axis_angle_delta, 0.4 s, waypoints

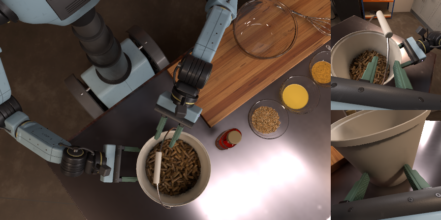R 525 -167 84, 63 66 -41, 72 -69 0, 78. L 519 -60 222, 35 -76 -55, -93 -36 -8, 35. Camera 564 -85 1047, -13 9 -99, 65 76 -1

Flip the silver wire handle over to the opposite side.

right position: 0.0 0.1 0.0; rotation: -0.66 0.56 -0.50 0.4; gripper: 7.7
left position: -1.1 -2.0 -1.9; rotation: 0.82 -0.20 -0.54 17.4; gripper: 4.0
